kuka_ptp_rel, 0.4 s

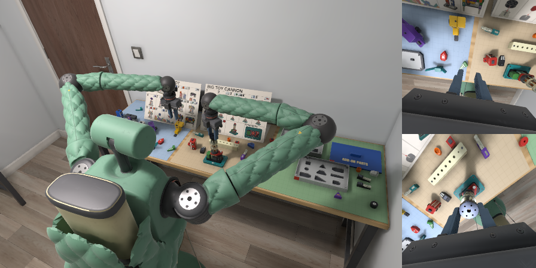R joints 114 49 -100 130 107 -86 -68, 561 -143 186, 0 0 -100, -54 -84 0, 41. L joints 121 43 -108 119 111 -82 62, 637 122 212, 0 0 -100, -16 -99 0, 27. Torso joints 461. Camera -435 -554 1058, 71 34 -62, 36 -93 -10

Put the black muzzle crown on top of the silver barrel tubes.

R: PTP_REL {A1 -0.82, A2 0.10, A3 -0.36, A4 0.28, A5 -1.06, A6 0.46, A7 0.15}
R: GRIP(30.9)
